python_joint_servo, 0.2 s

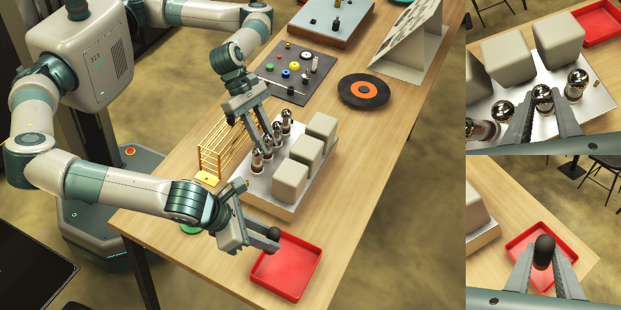R joints -62 136 58 64 -46 50 -32, 844 -358 144, 54 42 -73, 62 -79 0, 28. L joints 94 12 -75 95 -119 87 62, 711 -80 118, 59 -21 -78, -33 -94 0, 29. Torso joints 527. Base. Camera 1019 -884 1048, -30 59 -75, 89 46 0
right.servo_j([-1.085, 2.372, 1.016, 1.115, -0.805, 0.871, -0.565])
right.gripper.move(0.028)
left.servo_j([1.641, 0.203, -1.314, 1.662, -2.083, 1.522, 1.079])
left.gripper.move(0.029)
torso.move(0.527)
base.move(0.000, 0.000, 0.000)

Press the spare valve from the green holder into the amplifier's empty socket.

right.servo_j([-1.089, 2.378, 1.019, 1.102, -0.801, 0.877, -0.571])
right.gripper.move(0.000)
left.servo_j([1.621, 0.202, -1.326, 1.656, -2.084, 1.511, 1.077])
left.gripper.move(0.019)
torso.move(0.525)
base.move(0.000, 0.000, -0.001)
